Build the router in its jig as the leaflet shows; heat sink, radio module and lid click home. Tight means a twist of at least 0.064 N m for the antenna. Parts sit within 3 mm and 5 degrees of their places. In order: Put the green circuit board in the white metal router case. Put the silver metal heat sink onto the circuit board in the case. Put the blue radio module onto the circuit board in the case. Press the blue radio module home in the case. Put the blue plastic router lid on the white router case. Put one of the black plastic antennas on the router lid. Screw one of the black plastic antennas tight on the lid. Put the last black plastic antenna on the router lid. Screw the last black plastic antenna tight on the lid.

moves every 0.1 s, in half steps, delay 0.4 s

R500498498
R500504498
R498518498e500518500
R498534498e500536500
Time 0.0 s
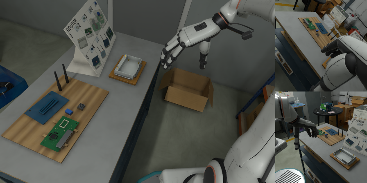C548 R560618404500600499400500492136t521485675i530648677m506649678r482650673l460647646e575532313

R499546496e500544500
R500548498e500542500
R500544498e500540500
R498542498e500540500
R498538498e500540498
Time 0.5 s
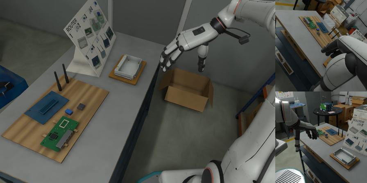C548 R560625404500600499400500492136t521484675i530648677m506649678r482650673l460647646e575538313

R500534498e500542498
R500524498e499540496
hold
hold
hold
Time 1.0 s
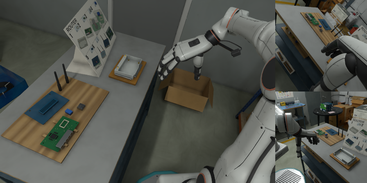C548 R560637404500600499400500492136t521484675i530648677m506649678r482650673l460647646e575549314

hold
hold
hold
Ri501500500r500497501
Ri502500500m501500500r500465500l501486506
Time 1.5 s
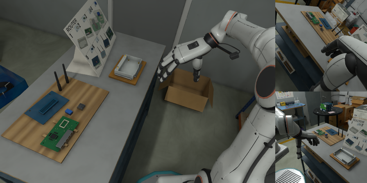C548 R560638404500600499400500492136t521484675i530648677m506649678r482650673l460647646e575552313

Ri503500500m502500500r501423476l505444506
Rm503500500r503419439l510414476
Rr503450431l508431440
Rr502485454l504469439
Rl501497469
Rl501500492
R495500495t500503501i501494501m500497500r500501494l501501494
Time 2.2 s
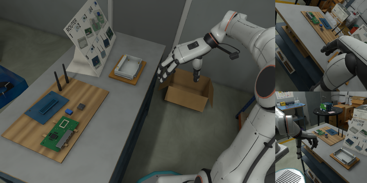C548 R560638404500600499400500492136t521484675i533648677m508649678r485562628l468568637e575552313

R481504488500502500500t500509501i501488501m500491500
R461508479500504500500t500511501i500486500m500488500
R441512469502506500500t500511500i500489500m500488500
R425514460502508500500t500512500i500489500m500488500
R413516454500510500500t500513500i500487500m500488500
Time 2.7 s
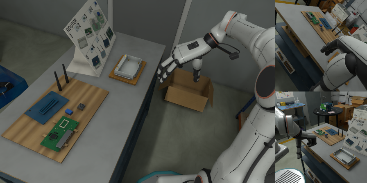C548 R559638404500600499400500492136t521486676i534644678m509647678r486556596l470555586e574552312

R409516453500510502500t500513500i500488500m500488500
R406518452502510502500t500512500i500488500m500488500
R406518452502510502500t500511500i500488500m500488500
R408518451501510504500t500510500i500488500m500488500
R406518452501510504500t500510500i500488500m500488500
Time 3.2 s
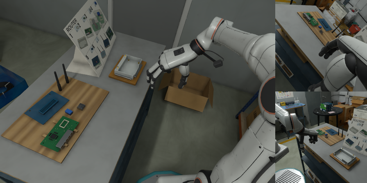C548 R541643395501600499400501500096t522507677i534622678m509627678r486557594l470556585e570549300

R406518452503510504500t500510500i500488500m500488500
R406518452503510504500t500510500i500495500m500488500
R408518451501510504500t500510500i500495500m500495500
R408518451501510504500t500508500m500495500
R406518452503510504500t500505499i500494499m500496499r500501499l500500499
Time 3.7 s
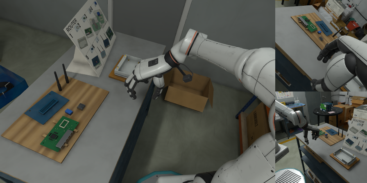C548 R516648382502600499400502509060t521524677i534603678m509607678r486557594l470556585e570548290

R406518452503512504500t500501500i500499500m500498500r500501500l501500500
R406518452501510504500t500503500i500499500m500498500l501500500
R406518452501510506500t501510498i499496499m500496499r500500497l500500497
R406518452501510506500t500502500i500501500m500499500r500499500l500499500
R409518453501510504500t499497500m500502500r500500501l500500501
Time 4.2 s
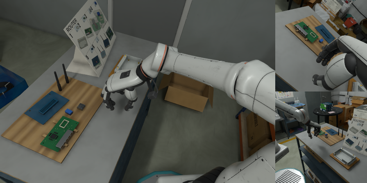C548 R491654369502600499402502519038t522536676i534594678m509596678r486557593l470556584e571548287

R407518454501510504500t499495501
R408518451501510504500
R417514456501510504500i500501500
R427512462501508504500
R448508474501504504500
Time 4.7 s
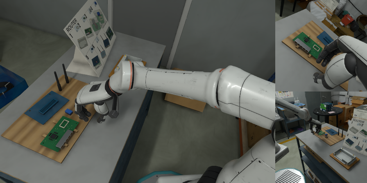C548 R466659357502600499404502528036t521538676i533595678m509595678r486557593l470555584e566549292

R468506484501504504500
R486500491
hold
R500498500
hold
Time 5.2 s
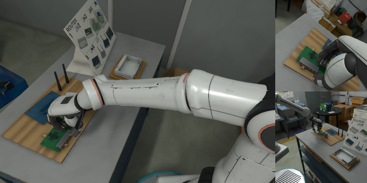C548 R447663347501600500406501535038t521537676i534596678m509596678r486557594l470556585e558550296

hold
R502504500
R504508501
R504510501
R502508502
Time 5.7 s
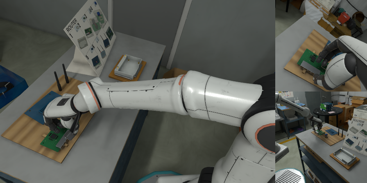C548 R446663347500600500407500536038t521537676i534596678m509596678r486557594l470556585e558550296

R502508502
R502510502
R502510500
R502508500
R502508500
